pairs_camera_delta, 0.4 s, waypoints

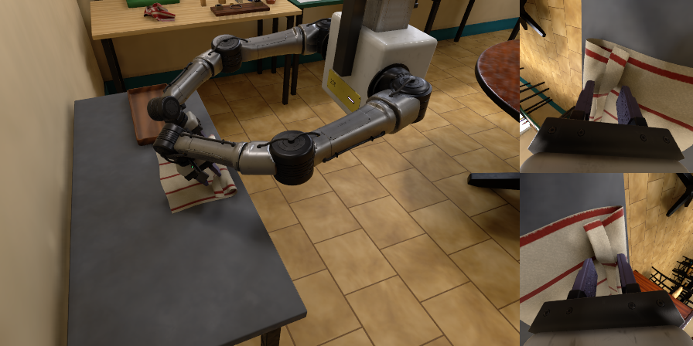R -201 -102 1128, 49 52 70, 81 -57 -15, 34. L -148 6 1010, 49 51 71, -81 58 14, 38. Camera 738, 1 -74 -68

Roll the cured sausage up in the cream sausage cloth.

R: position x=+15 y=-12 z=-11 rotation rx=-4.6 ry=-9.5 rz=+10.2 grip=+24 | L: position x=+6 y=-13 z=-5 rotation rx=-2.3 ry=-4.3 rz=+4.8 grip=+20
